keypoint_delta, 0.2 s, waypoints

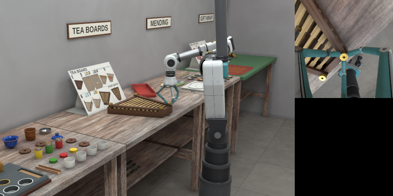R 146 651 2179, 1 100 0, 95 0 -32, 20, tips 0 -16 167, 15 8 167, -14 9 167. Base. Camera 687, 0 26 97, 100 -1 0

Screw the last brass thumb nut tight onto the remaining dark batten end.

R500500500519500497483500500t500512493i487494492m513492492 B500500500
